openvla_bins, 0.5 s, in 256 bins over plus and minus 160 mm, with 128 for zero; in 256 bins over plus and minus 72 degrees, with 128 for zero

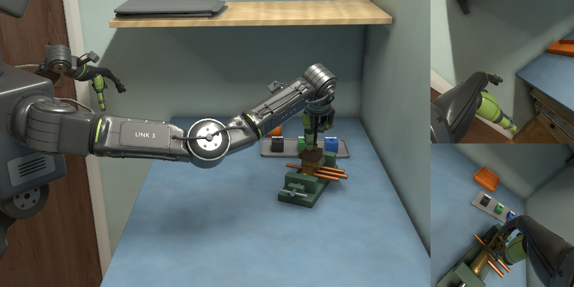R 246 -4 1322, 2 91 41, 22 -40 89, 30, tips 15 24 124, 24 69 125, 6 69 125, -10 40 66, -21 39 59. L -328 -145 1631, 37 82 44, -35 56 -75, 96, tips 15 12 123, 24 -105 124, 6 -106 125, -10 -40 67, -21 -39 59. Base. Camera 653, -3 -92 -40

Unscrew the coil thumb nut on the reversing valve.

142 127 129 128 128 128 52 128 129 128 128 128 128 128 128 128 128 128 128 128 128 128 128 128 128 128 128 128 255 128 128 128 128 128 128 128 128 128 128 128 128 128 128 128 128 128 128
